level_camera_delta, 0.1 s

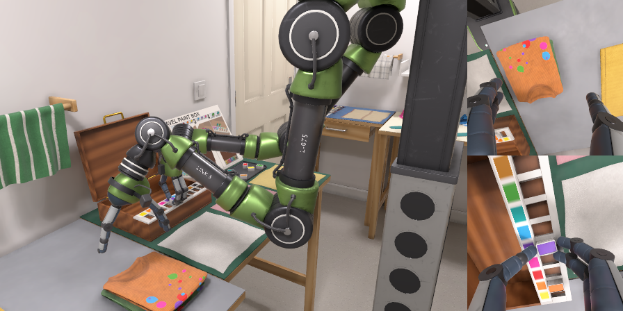R -217 554 1112, 0 100 0, 76 0 -65, 27, tips 0 -21 144, 12 27 146, -12 19 145. L -233 448 715, 0 100 0, -80 0 -60, 126, tips 0 75 145, 12 -74 147, -12 -74 147. Base. Camera 640, -1 34 94, 100 2 0

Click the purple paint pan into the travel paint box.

R502489500500500500502t500500500i500502501m500502500 L500500500500500500500 B500500500
